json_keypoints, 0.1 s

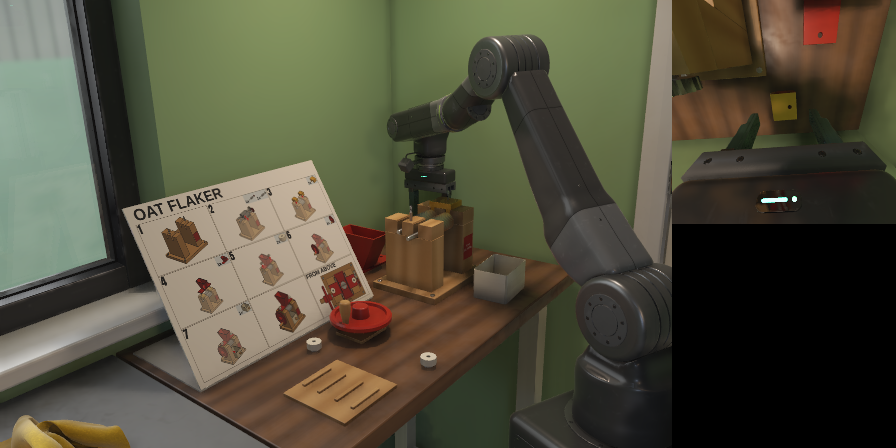R 684 -86 80, 0 1 -100, 92 40 0, 72. Base. Camera -449 699 503, 86 -41 -30, -44 -90 -5
{"arm": {"points": [684.2, -86.8, 200.4, 642.2, -104.1, 80.2, 726.4, -67.8, 80.6]}, "base": [0.0, 0.0, 0.000]}

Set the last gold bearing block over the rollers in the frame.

{"arm": {"points": [685.1, -85.8, 190.7, 643.0, -104.2, 70.7, 727.2, -67.9, 70.7]}, "base": [0.2, -0.1, 0.000]}
